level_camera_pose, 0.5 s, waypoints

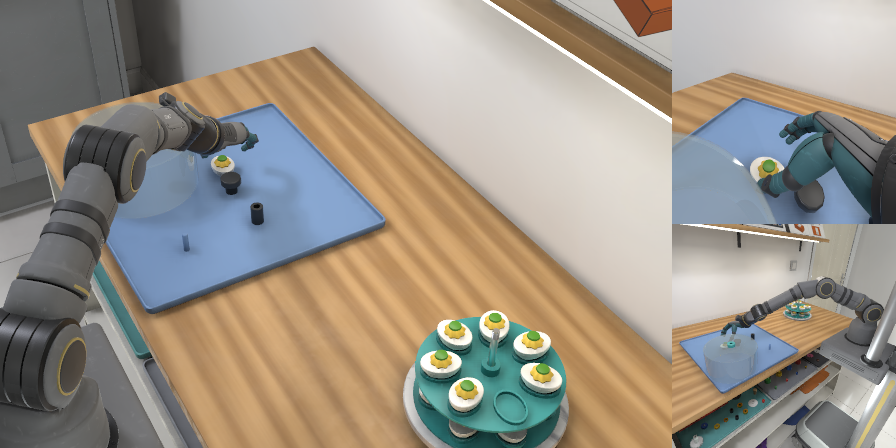R -199 956 1363, -24 83 51, 90 0 43, 61, tips 12 3 105, 20 76 105, 5 76 105. Base. Camera 1021, 0 64 77, 100 0 0
R450739591476583551590500543061t500500500i500500500m500500500 B500500500

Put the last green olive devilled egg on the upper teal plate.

R449741592476582552591499542061 B500499500
